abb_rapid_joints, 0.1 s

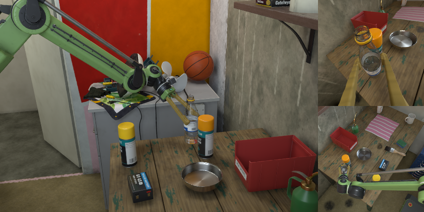R joints -21 49 130 -50 70 -105, 965 157 144, 56 -55 -61, -70 -71 0, 60. Torso joints 249. Camera 700 -1016 711, 10 92 -39, 99 -13 -4
MoveAbsJ [-21.1,48.5,129.5,-50.0,70.4,-104.8], vmax, fine, tool0;
g_MoveTo 60.1;
Set_torso [248.6];

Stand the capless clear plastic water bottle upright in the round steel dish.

MoveAbsJ [-19.1,41.8,133.8,-47.9,64.5,-110.6], vmax, fine, tool0;
g_MoveTo 56.9;
